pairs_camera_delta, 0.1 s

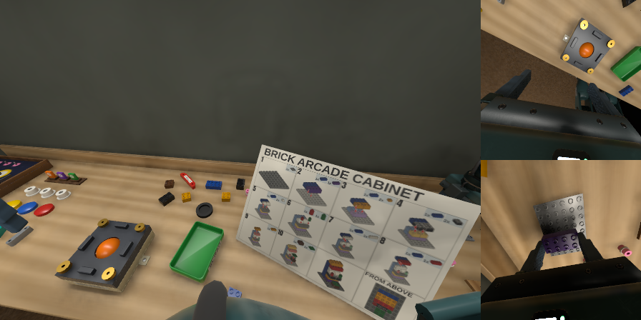R 656 171 523, 0 81 59, -14 59 -80, 62. L -435 112 265, 1 80 60, 99 -9 10, 110. Base. Camera 1349, 0 -80 -59

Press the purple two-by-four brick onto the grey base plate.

R: position x=+4 y=+9 z=-4 rotation rx=+0.1 ry=+0.1 rz=+0.8 grip=-10 | L: position x=+0 y=+0 z=+0 | base forward=+0 left=+0 turn_left=+0.0
